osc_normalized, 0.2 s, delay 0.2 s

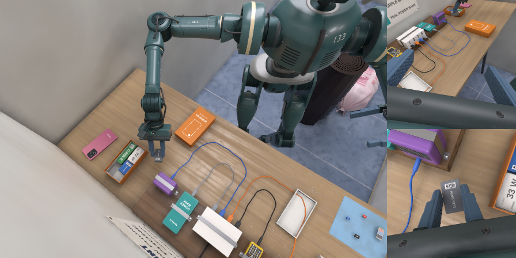R 474 -513 91, 56 4 -83, 5 -100 -2, 29. L 398 126 287, 15 -92 -37, -94 -2 -34, 110. Base. Camera 740 -307 891, -43 -9 -90, -12 99 -4

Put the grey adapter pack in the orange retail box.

[0.076, -0.335, 0.007, -0.006, -0.011, -0.267, 0.56, 0.000, 0.000, 0.000, 0.000, 0.000, 0.000, -1.00, 0.000, 0.000, 0.000]
